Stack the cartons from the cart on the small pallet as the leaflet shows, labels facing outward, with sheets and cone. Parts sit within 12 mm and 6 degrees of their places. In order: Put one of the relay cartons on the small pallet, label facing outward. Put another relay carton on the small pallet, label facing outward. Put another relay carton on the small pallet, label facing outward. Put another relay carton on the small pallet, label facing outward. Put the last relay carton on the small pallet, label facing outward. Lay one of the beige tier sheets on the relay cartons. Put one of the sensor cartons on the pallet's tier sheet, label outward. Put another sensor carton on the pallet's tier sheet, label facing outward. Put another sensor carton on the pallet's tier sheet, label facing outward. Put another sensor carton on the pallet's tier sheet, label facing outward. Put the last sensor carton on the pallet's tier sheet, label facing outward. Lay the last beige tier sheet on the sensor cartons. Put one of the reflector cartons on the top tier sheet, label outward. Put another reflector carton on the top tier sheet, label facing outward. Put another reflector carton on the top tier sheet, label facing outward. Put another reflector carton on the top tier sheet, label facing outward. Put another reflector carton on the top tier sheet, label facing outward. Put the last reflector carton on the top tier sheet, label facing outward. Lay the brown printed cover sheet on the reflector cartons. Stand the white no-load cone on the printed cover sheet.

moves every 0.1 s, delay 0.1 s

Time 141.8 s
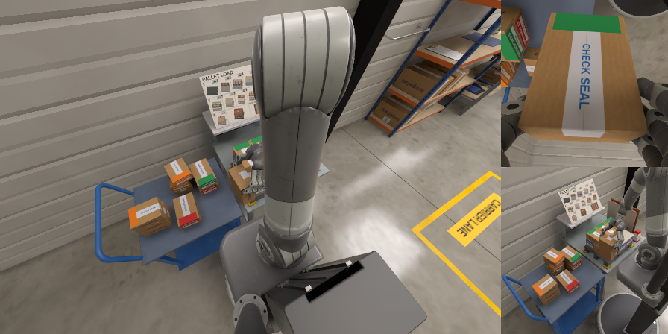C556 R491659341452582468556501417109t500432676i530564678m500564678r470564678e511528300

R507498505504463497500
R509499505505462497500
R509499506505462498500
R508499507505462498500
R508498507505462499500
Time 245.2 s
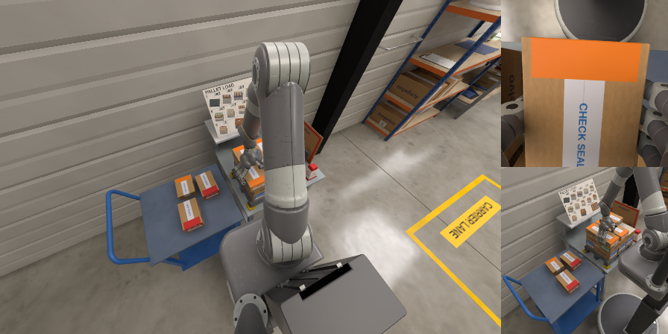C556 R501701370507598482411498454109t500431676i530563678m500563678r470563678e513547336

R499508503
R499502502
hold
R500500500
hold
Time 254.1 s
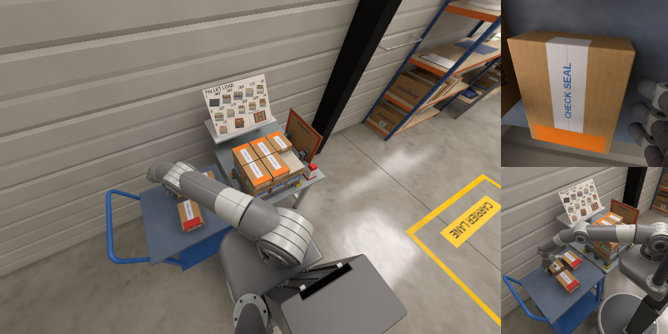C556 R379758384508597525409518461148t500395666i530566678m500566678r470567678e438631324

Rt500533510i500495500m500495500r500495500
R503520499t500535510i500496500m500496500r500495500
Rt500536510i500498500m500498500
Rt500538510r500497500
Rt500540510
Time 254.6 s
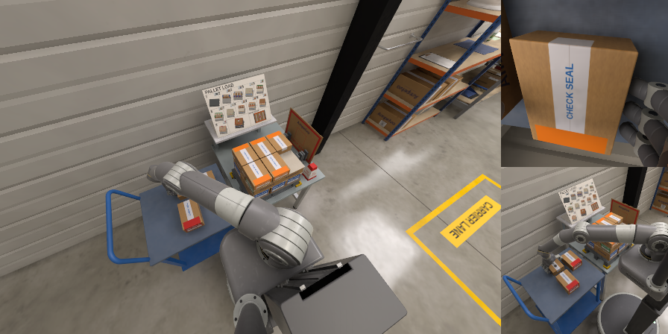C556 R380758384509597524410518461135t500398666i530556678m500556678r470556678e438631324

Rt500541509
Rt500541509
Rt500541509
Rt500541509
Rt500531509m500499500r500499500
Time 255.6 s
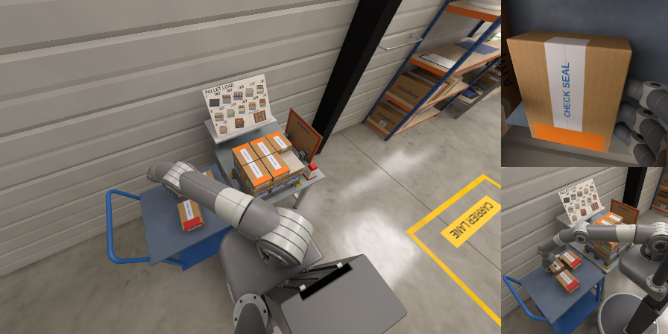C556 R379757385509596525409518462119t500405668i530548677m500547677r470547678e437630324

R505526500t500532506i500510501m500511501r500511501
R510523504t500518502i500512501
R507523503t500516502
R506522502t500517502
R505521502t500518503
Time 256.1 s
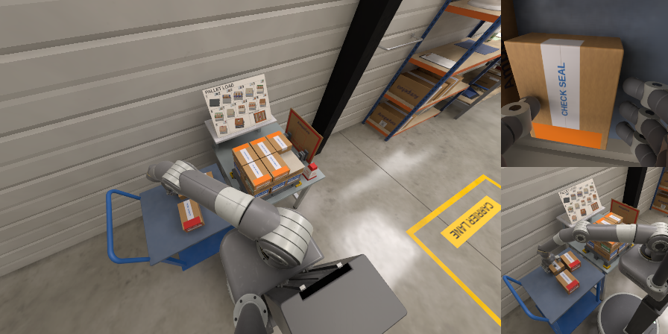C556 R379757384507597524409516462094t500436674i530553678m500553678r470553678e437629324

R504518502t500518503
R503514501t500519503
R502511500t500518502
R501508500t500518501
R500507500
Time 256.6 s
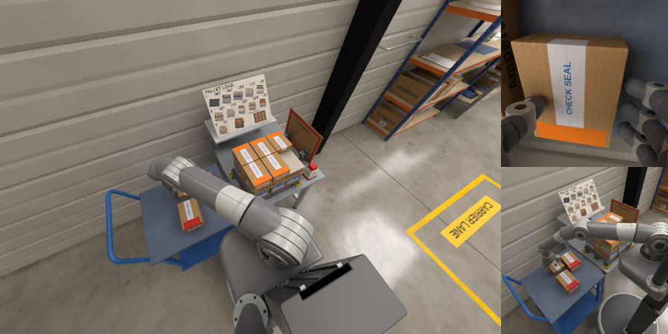C556 R380755384506597522409514462090t500441676i530554678m500554678r470554678e438625325

R499507499
R498508499t500515500
hold
R498509499
hold
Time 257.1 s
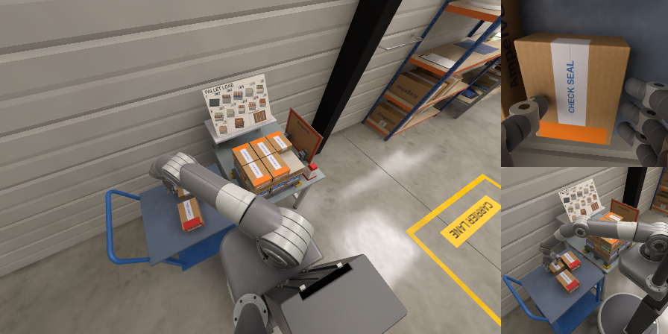C556 R380754384503598521409511461086t500445677i530554678m500554678r470554678e439623327

hold
R499508498t500512500
R498508498
R497507497t500510499
R495506496t500509499
R493506495t500508499
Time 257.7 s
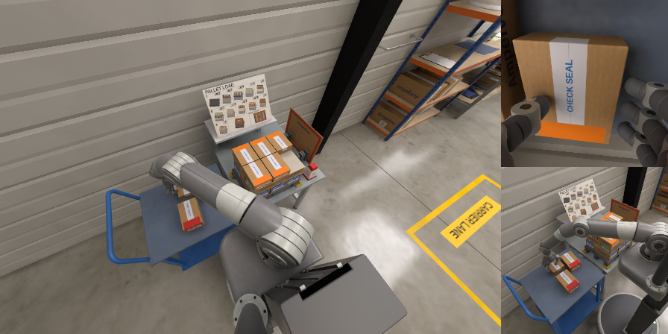C556 R380754384502598520409510461084t500447676i530554678m500554678r470554678e439622327

R491506494
R491506494t500505500
R492506494
R493506495t500504500
R495506496t500504500
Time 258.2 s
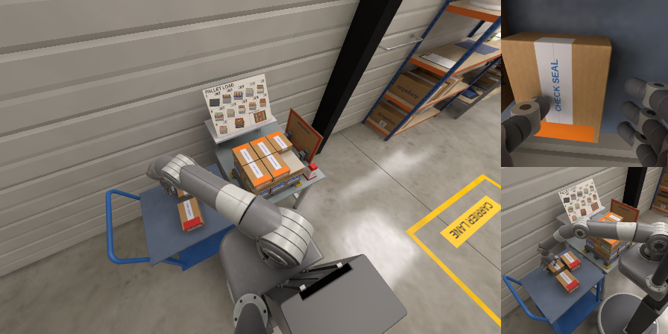C556 R376754382502598520409509461085t500447676i530554678m500554678r470554678e439624325

R496505497
R497504497t500505500
R498499498
R499492498t500501501i500503500m500504500r500504500
R500485500t500490501i500512500m500512500r500512500
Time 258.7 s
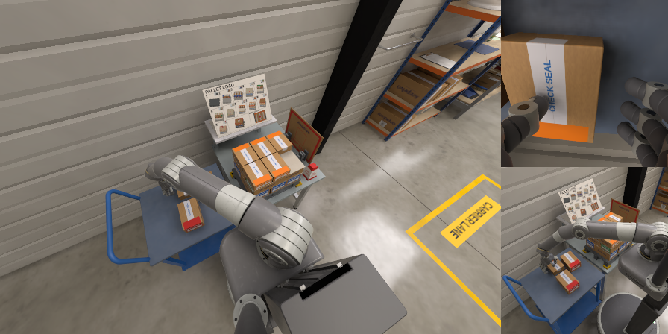C556 R375754380501598519409509461085t500446676i530554678m500554678r470554678e439624325

R502481501t500475501i500519500m500519500r500519500
R503483501499500502500t500476500i500519500m500518500r500518500
R504488503499500502500t500483499m500513500r500513500
R506493504499501502500t500491498m500506499r500506499
R506497503498500502500t500495499
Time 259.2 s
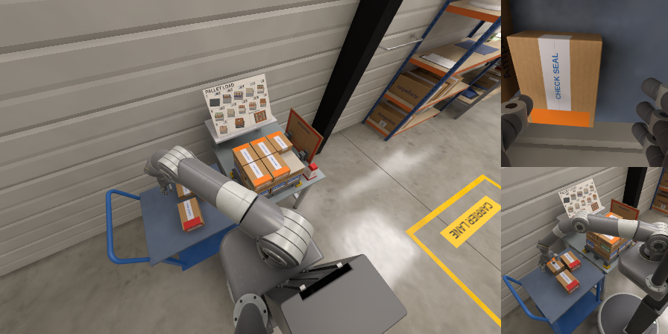C556 R376746381498598518408505461128t500424677i530575679m500575679r470575679e440614327

R506499502498500502500
R505500503499500502500t500498500
R504500502499500502500
R503501501
hold
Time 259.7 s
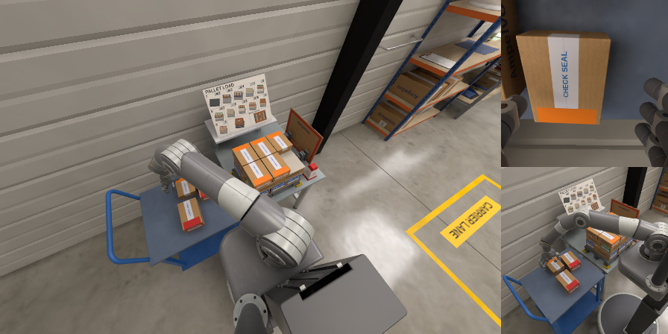C556 R379745382494599516408501461135t500420676i530577679m500577678r470577678e443610330

hold
hold
hold
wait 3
R501501501501500499500
R502504502501500498500
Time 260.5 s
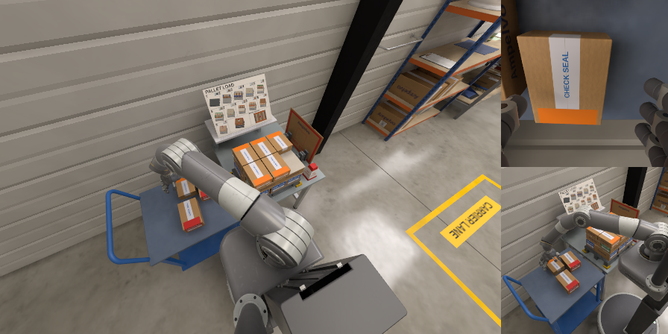C556 R379745382494599516408501461135t500420676i530577679m500577678r470577678e443610331

R504508503502500495500
R505512505503501493500
R504513506504501492500
R505513506504500492500
R503513503503500495500
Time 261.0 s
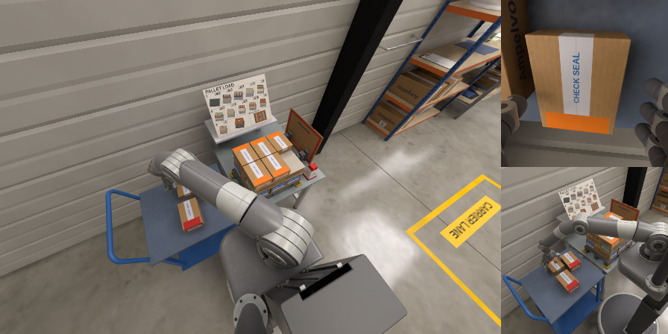C556 R382751385505598520408513462135t500420676i530577679m500577678r470577678e440619327

R502513502502500497500
R502514501
R500514501
R501514500
R501512500
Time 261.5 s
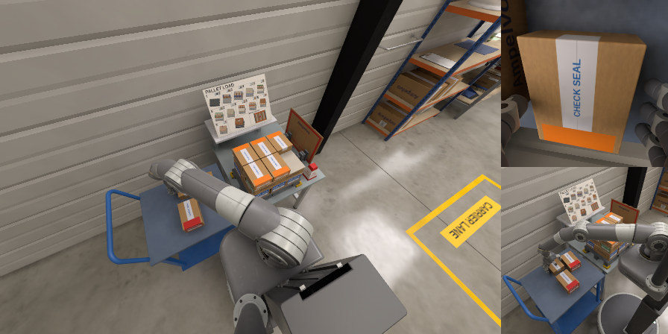C556 R382758386510597523409518462134t500420676i530577679m500577678r470577678e440630325

R500508500
R500505501
R499502500
R498501499
R495500498t500500499
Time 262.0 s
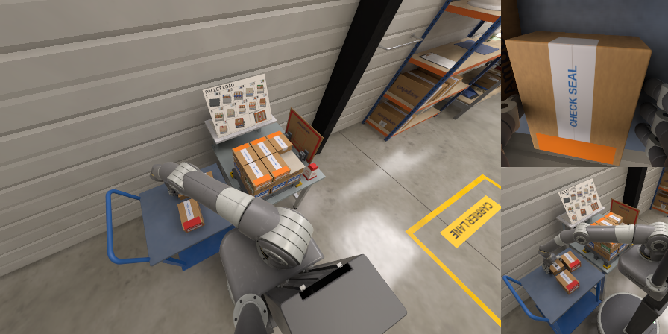C556 R382761386510597523409518462134t500420676i530577679m500577678r470577678e440634325

R492500496
R492500495
R492500496
R493500498
R496500499
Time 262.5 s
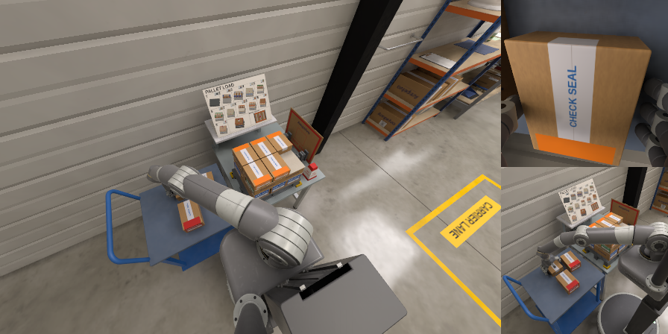C556 R378761384509597523409518462135t500420675i530577679m500577678r470577678e440638323

R499500499499500502500t500501501
R501501499498500504500
R502502500497499506500t500502501
R503503499497498507500
R504502499497499507500t500501500
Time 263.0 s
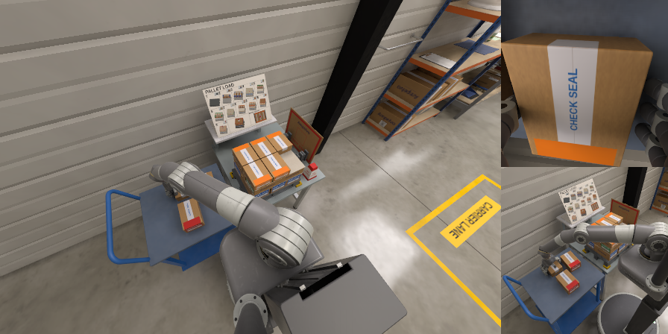C556 R378762383503598520409510461134t500420676i530577679m500577678r470577678e440635325

R503502499497499507500
R502501500497499505500
R502501500498499503500t500499500
hold
R500500499500500501500
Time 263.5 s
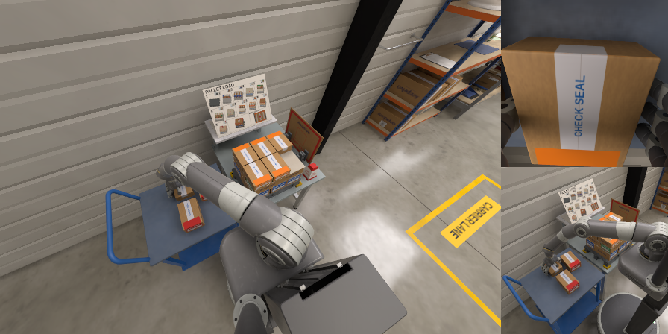C556 R379763383494599516409501459134t500421676i530577679m500577678r470577678e443628331

hold
hold
R503499500
R505499501t500505500i500497499m500495500r500495500
R504499501t500513500i500489499m500487500r500487500
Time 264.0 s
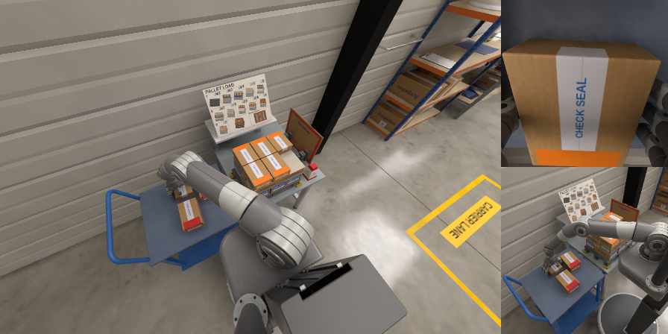C556 R380763383493598516409500459134t500420676i530577679m500577678r470577678e443627331

Ri500489500m500487500r500487500
Rt500509500i500488500m500487500r500487500
Rt500503500i500487500m500499500r500499500
Rt500498501i500499500m500497501r500497501
Rt500509502i500497501m500494501r500494501
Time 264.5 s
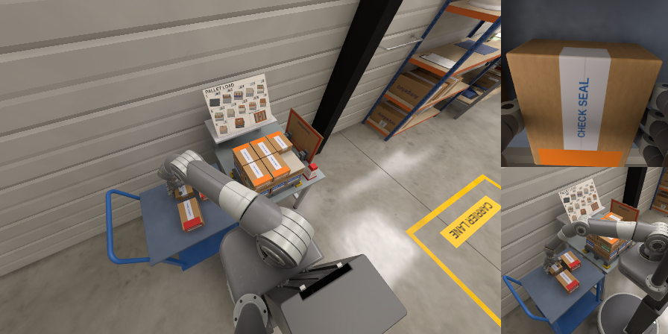C556 R380763383493598516409500459114t500428676i530564678m500565678r470565678e444626332

Rt500520502i500493501m500488501r500489501
Rt500523502i500490501m500488501r500489501
Rt500525500i500486500m500484500r500484500
Rm500483500
R499498500r500484500
R500496500
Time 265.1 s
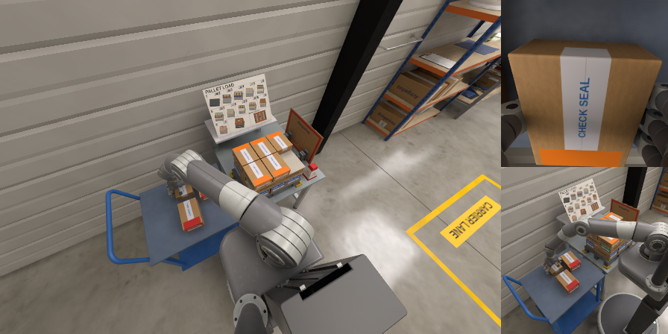C556 R381763383493598516409500459109t500431676i530563678m500563678r470563678e444626332

R500492500
R500489500
R499488500
R500488500
R500491500
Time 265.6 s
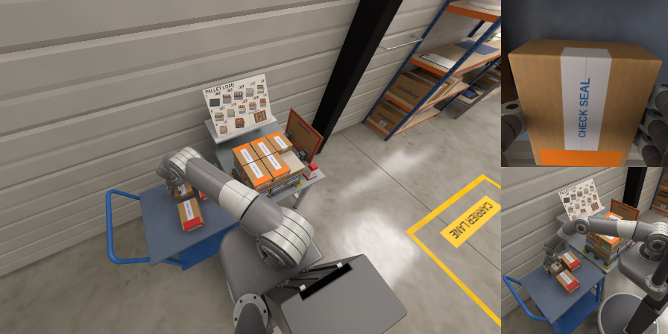C556 R380759383493598516409500459109t500431676i530563678m500563678r470563678e444622332

R500493501
hold
hold
hold
R501494499
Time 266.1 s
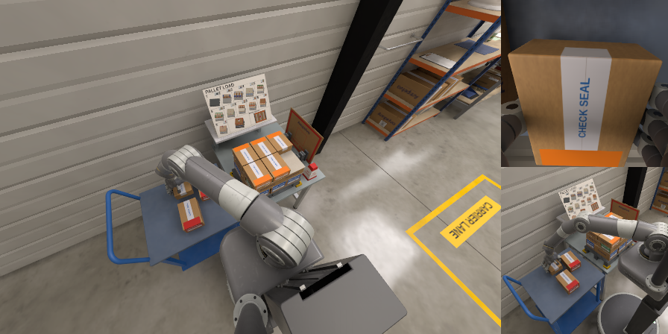C556 R380757383493598516409500459109t500431676i530563678m500563678r470563678e444620332

R502487499
R505476500500502500500
R512466500500506500500
R525456500500512500500
R539449499499518499500e509438491
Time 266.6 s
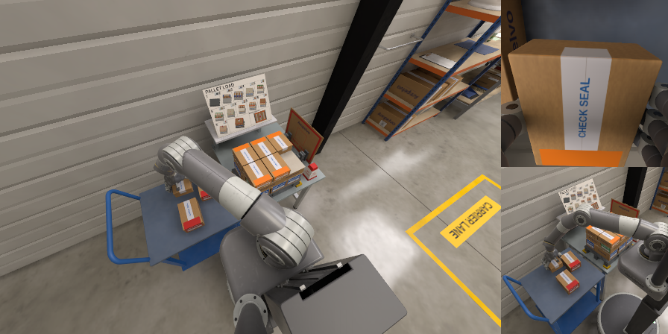C556 R384745383493598516406500465109t500431676i530563678m500563678r470563678e445609331

R552445499499524499500
R561445499500528499500
R567445500499531499500
R568445502499532499500
R569445503499532499500
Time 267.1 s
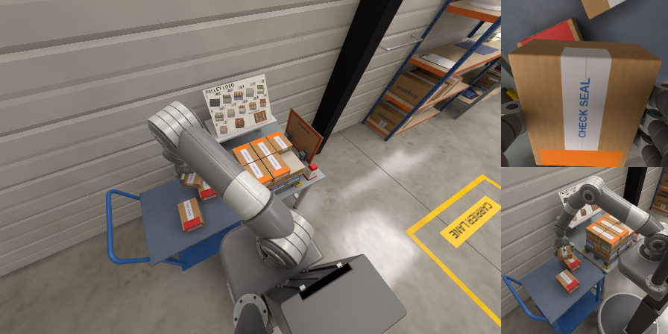C556 R411719382500598517400499508109t500431676i530563678m500563678r470563678e454574325

R568446503499531499500
R568450504499532498500
R568457504499532498500
R568468505499532499500
R568477507499532499500
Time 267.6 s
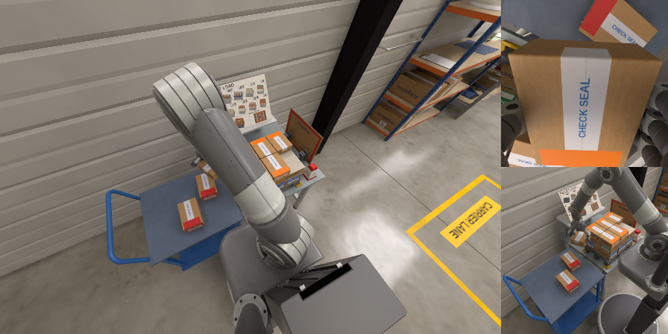C556 R452690384510599513426498567109t500431676i530563678m500563678r470563678e471549316

R568488508499532499500
R567495509499531499500e512498507
R567499509499531499500
R567499510500531499500
R567499511500531499500
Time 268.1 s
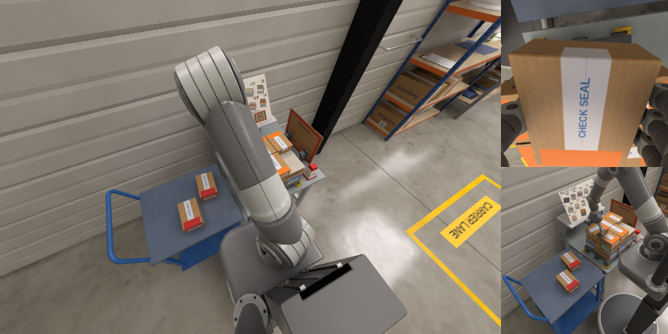C556 R489686388515599504477499597109t500431676i530563678m500563678r470563678e481544318

R567499511500532500500
R566499512500531500500
R566499513500531499500
R566499514500530499500
R566499514501530500500
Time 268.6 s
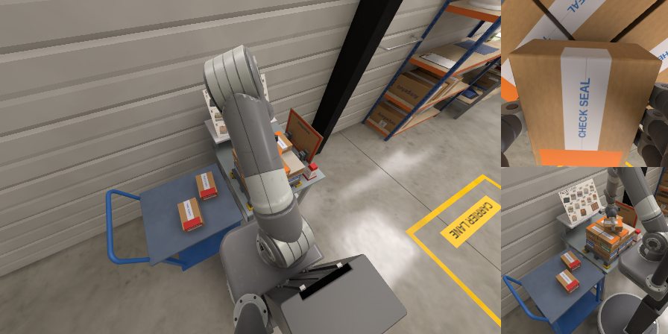C556 R525686394515599494537500593109t500431676i530563678m500563678r470563678e490548330

R566499515501531500500
R565499515501530499500
R560500515501527499500
R551502513501524500500e522523526
R539509510501518500500
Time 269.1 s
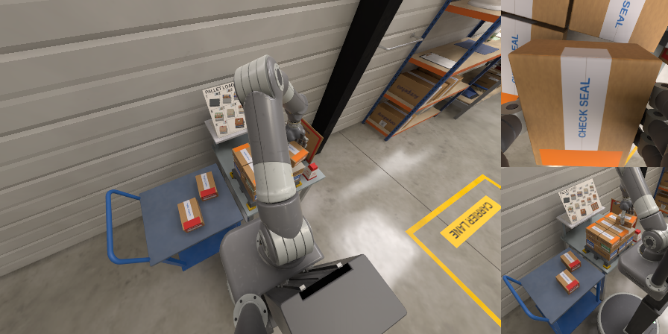C556 R560686402510599488580499559109t500431676i530563678m500563678r470563678e504558345

R525518507501512499500
R512527504501506499500
R503532502
R499530502
R497524504
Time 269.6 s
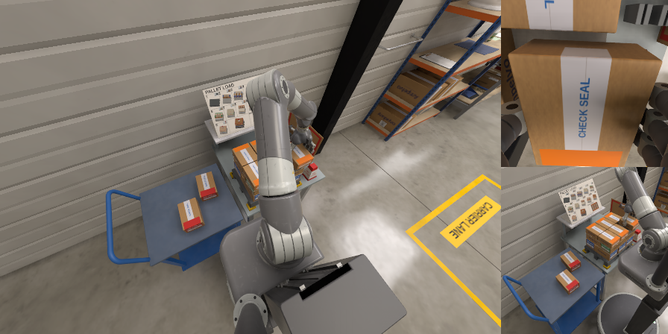C556 R570700405508599487589499546109t500431676i530563678m500563678r470563678e510570356

R497515504
R497507503500500500500
R498502501
hold
hold
R500501500t500511501i500493500m500492500r500492500
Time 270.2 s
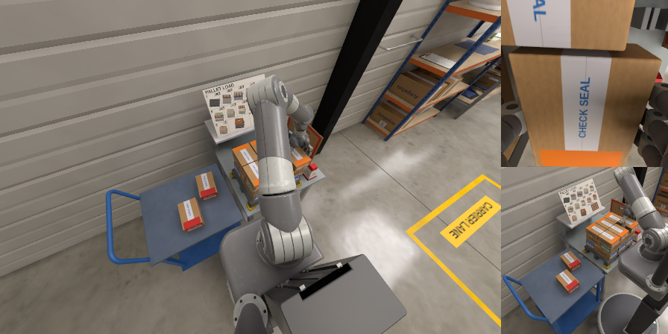C556 R569706407508599486589499546109t500431676i530563678m500563678r470563678e511576359

Rt500499500i500499500m500499500r500499500
Rt500499500i500502500m500502500r500502500
R499501500t500498500i500503500m500503500r500503500
Rt500498500i500504500m500503500r500503500
Rt500494500i500507500m500507500r500507500
Rt500495500
Rt500498500r500504500
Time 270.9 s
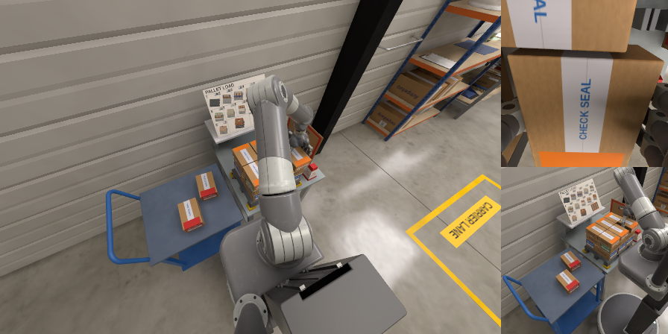C556 R568706407508599487589499546118t500427676i530568678m500568678r470569678e511576359

hold
hold
R500499500500500501500
R501497500500500503500
R502495499500500507500
R502492499500501511500
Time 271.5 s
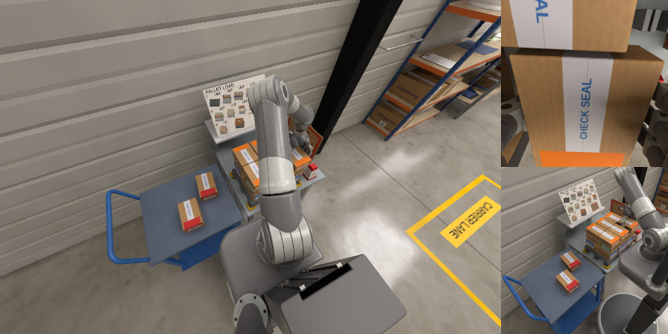C556 R568705407506599487589500546124t500425676i530572678m500572678r470572678e512575359

R502490499500501515500
R502489499500501516500
R501490499500501515500
R500492499500501512500
R497495498500501508500
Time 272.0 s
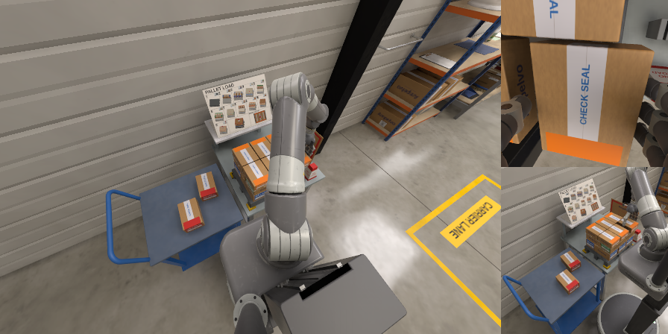C556 R568700406482597487587522545125t500425676i530572678m500573678r470572678e528573358

R493497495
R489499494
R487500493
R489500494m500499500
R491500496
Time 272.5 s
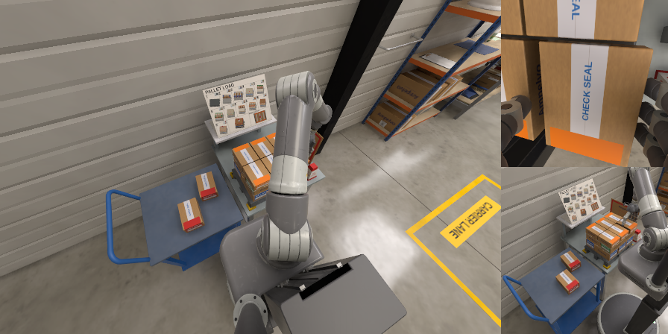C556 R565699404475596487585528544125t500425676i530573678m500573678r470573678e530570356

R494500497i500499500
R497500498
hold
R501500501r500499500
R502500501
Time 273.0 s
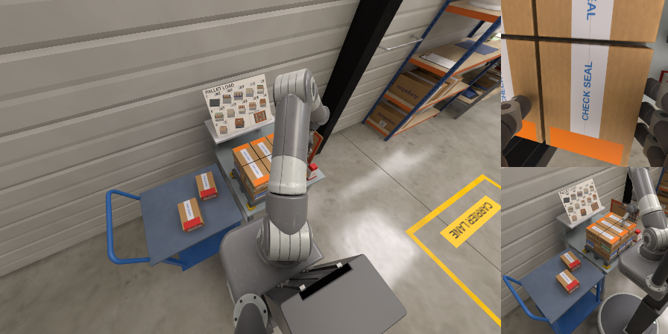C556 R562699402475596487585528544125t500425676i530573678m500573678r470573678e528569355

hold
hold
hold
R504495503501500500500
R510489508502500498500
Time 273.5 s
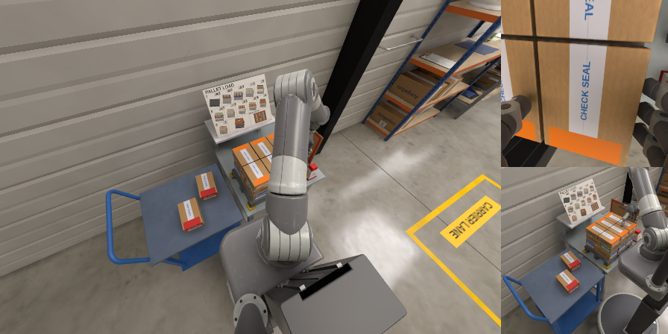C556 R563699403475596487585528544125t500425676i530572678m500573678r470572678e529569356

R520480516504500496500
R528474524505501494500t500505500i500495500m500495500r500495500
R536477534507501492500t500512500i500488500m500487500r500487500
R539484542509500491500t500512500i500488500m500487500r500487500
R538492548510500490500t500509500i500487500m500487500r500487500
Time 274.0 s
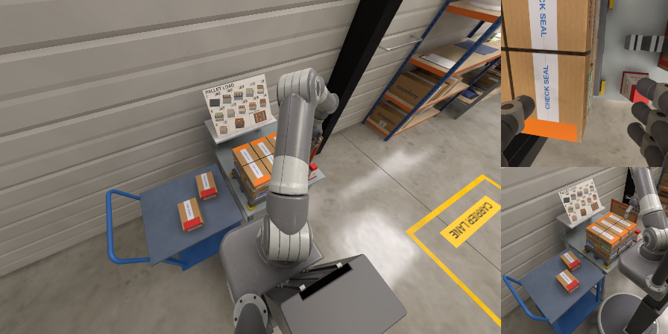C556 R577688416485599497588515545110t500431676i530565678m500564678r470564678e531568355

R537498551510501489500t500506500i500488500m500487500r500487500
R532501554510500489500t500505500i500488500m500488500r500487500
R528502556511500489500t500507500i500488500m500488500r500487500
R523503557511500490500t500509500i500488500m500488500r500488500
R518504555511499490500t500510500i500488500m500488500r500488500
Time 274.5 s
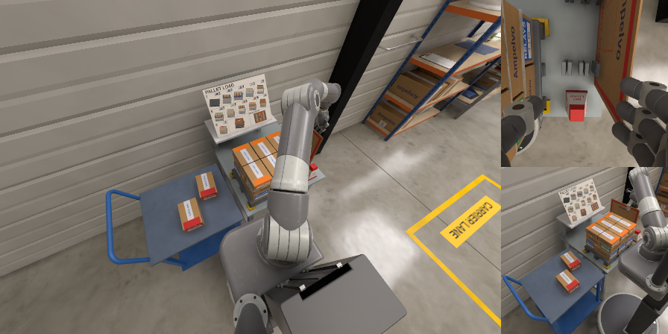C556 R596687445504599514588490546083t500441676i530547678m500546678r470545678e537582361

R513506547509499491500t500510500i500488500m500488500r500488500
R508508537507500494500t500512500i500488500m500488500r500488500
R504508524505500496500t500512500i500488500m500488500r500488500
R502506512504500497500t500512500i500488500m500488500r500489500
R501503505t500512500i500488500m500489500r500489500
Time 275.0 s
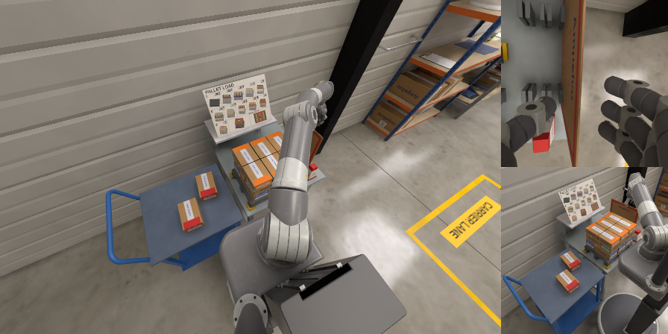C556 R601690465515596524586476545049t500456676i530529678m500528678r470528678e542600366

Rt500512500i500495500m500495500r500495500
Rt500512500i500495500m500495500r500496500
Rt500512500
Rt500511500m500498500
Rt500504498i500496499m500497499r500496499
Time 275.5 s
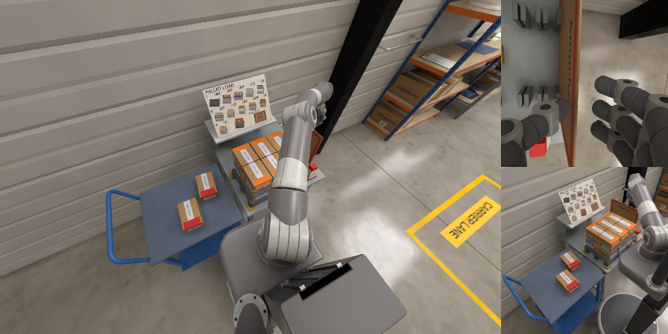C556 R601691466516595526586474544023t500473676i530520678m500519678r470519678e542600366

Rt500502500i500499500m500499500r500499500
Rt500503499i500498499m500498499r500499499
Rt500509498i500496499m500496499r500497499
Rt500499500i500501500m500501500r500501500
Rt500503499i500498500m500499500r500498500
Rt500499502i500503501m500503501r500502501
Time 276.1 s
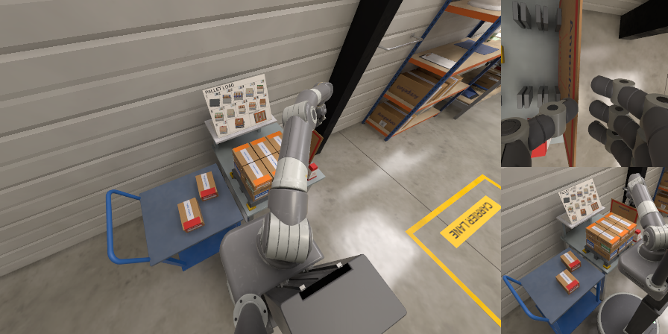C556 R601691466516595526586474544013t500480674i530516677m500516677r470517677e541600366

Rt500502500i500500501m500500501r500500501
Rt500505499i500498500m500498500r500498500
Rt500499500i500501500m500501500r500501500
Rt500498501i500502500
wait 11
R498500502
R496500505501500499500
